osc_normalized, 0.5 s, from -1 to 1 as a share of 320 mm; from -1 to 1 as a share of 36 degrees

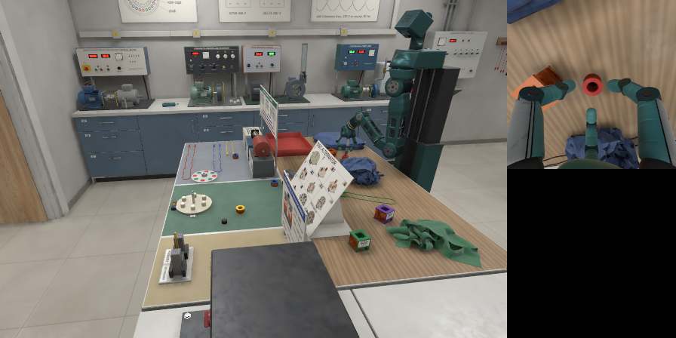R 214 -221 63, 0 0 -100, -65 76 0, 57, tips 0 -37 152, 32 18 152, -31 18 153. Base. Camera 1030 1432 752, -12 -90 -42, -99 13 -1

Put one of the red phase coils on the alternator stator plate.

[-0.003, 0.005, -0.104, 0.000, 0.000, 0.000, 0.47, 0.000, 0.017, 0.000, -0.015, -0.009, 0.000, 0.020, -0.011, 0.000, 0.000, 0.000, 0.000]
